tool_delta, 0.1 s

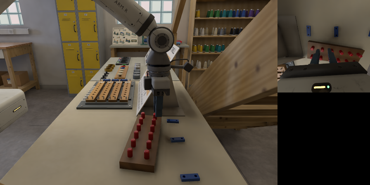R 60 269 553, 0 100 1, 7 1 -100, 27. Camera 348, 0 35 94, 100 1 0

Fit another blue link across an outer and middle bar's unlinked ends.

R537538504500500498500
